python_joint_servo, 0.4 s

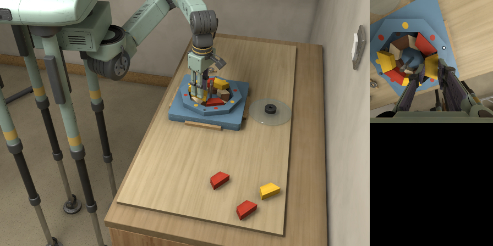R joints -63 110 66 129 59 95 -41, 548 -45 972, -1 0 -100, -50 -86 0, 29. Torso joints 614. Base. Camera 616 -1156 1771, -8 76 -65, 99 11 0
arm.servo_j([-1.105, 1.918, 1.148, 2.246, 1.031, 1.660, -0.712])
arm.gripper.move(0.029)
torso.move(0.614)
base.move(0.000, 0.000, 0.000)

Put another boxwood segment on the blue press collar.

arm.servo_j([-1.107, 1.914, 1.159, 2.259, 1.050, 1.646, -0.723])
arm.gripper.move(0.019)
